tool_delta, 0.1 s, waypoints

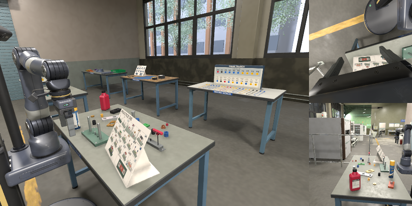R -351 265 591, 0 100 0, -66 0 75, 110. Base. Camera 580, -1 29 96, 100 4 0

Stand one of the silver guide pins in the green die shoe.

R451509484500500489460 B500500500
